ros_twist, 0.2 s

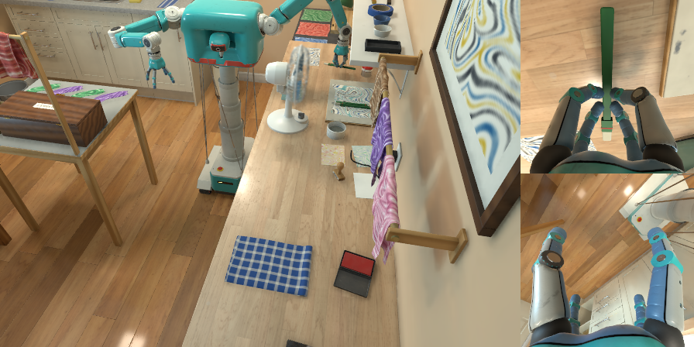R 373 -257 1025, 1 0 -100, 1 100 0, 126, tips 0 -73 123, 72 0 123, 0 72 123, -72 0 123. L -92 665 967, 0 1 -100, 81 59 1, 16, tips 0 14 122, 15 0 123, 0 -15 122, -14 0 122. Base. Camera 1994 627 2011, -71 -15 -69, -20 98 -1

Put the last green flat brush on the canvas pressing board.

right_twist: {linear: {x: 0.000, y: 0.000, z: 0.000}, angular: {x: 0.00, y: 0.00, z: 0.00}}
right_gripper: {position: 0.126}
right_thumb: {thumb_x: 0.000, thumb_y: 0.000, thumb_z: 0.000}
right_index: {index_x: 0.000, index_y: 0.000, index_z: 0.000}
right_middle: {middle_x: 0.000, middle_y: 0.000, middle_z: 0.000}
right_ring: {ring_x: 0.000, ring_y: 0.000, ring_z: 0.000}
left_twist: {linear: {x: 0.147, y: 0.046, z: 0.039}, angular: {x: 0.00, y: 0.01, z: 0.06}}
left_gripper: {position: 0.001}
left_thumb: {thumb_x: 0.000, thumb_y: 0.000, thumb_z: 0.000}
left_index: {index_x: 0.000, index_y: 0.000, index_z: 0.000}
left_middle: {middle_x: 0.000, middle_y: 0.000, middle_z: 0.000}
left_ring: {ring_x: 0.000, ring_y: 0.000, ring_z: 0.000}
cmd_vel: {linear: {x: 0.000, y: 0.000}, angular: {z: 0.00}}
